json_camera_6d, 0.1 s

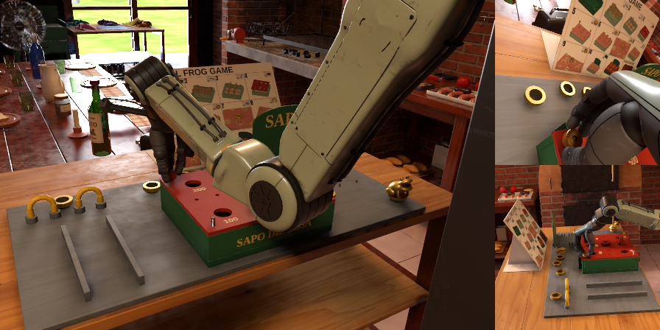R -174 12 994, -3 92 39, 21 -38 90, 25, tips 19 33 149, 31 77 150, 8 77 150, -14 52 67. Base. Camera 522, 3 -92 -39
{"arm": {"position": [-0.174, 0.012, 0.994], "rotation": [-0.977, -0.107, 0.187, 0.213, -0.378, 0.901], "gripper": 0.025, "thumb": [0.019, 0.033, 0.149], "index": [0.031, 0.077, 0.150], "middle": [0.008, 0.077, 0.150], "ring": [-0.014, 0.052, 0.067]}, "base": [0.000, 0.000, 0.000]}

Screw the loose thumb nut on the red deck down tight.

{"arm": {"position": [-0.174, 0.013, 0.994], "rotation": [-0.994, 0.015, -0.110, -0.107, -0.394, 0.913], "gripper": 0.030, "thumb": [0.018, 0.030, 0.149], "index": [0.031, 0.080, 0.150], "middle": [0.008, 0.081, 0.150], "ring": [-0.014, 0.052, 0.067]}, "base": [0.000, 0.000, 0.000]}
